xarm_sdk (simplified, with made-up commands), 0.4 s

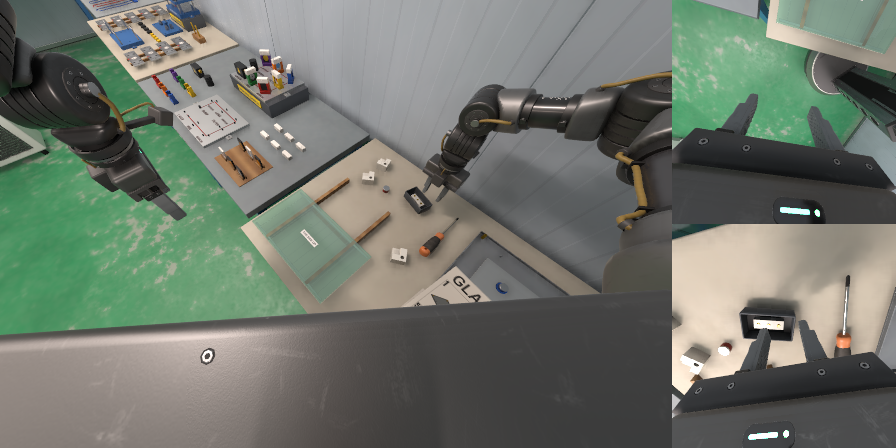R 541 -345 926, 0 1 -100, -76 -64 0, 41. L 392 302 1151, 0 0 -100, -79 -62 0, 70. Base. Camera 117 -5 1507, 49 -3 -87, -6 -100 0
right.set_servo_cartesian([540.6, -345.4, 925.6, -179.8, 0.5, -49.9])
right.set_gripper_position(313)
left.set_servo_cartesian([391.7, 302.1, 1151.2, -179.8, -0.1, -51.8])
left.set_gripper_position(541)
base.move(0.0, 0.0, 0.0)

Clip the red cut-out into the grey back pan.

right.set_servo_cartesian([597.8, -261.7, 926.7, -179.6, 0.2, -48.2])
left.set_servo_cartesian([391.6, 302.5, 1151.2, -179.8, -0.1, -51.8])
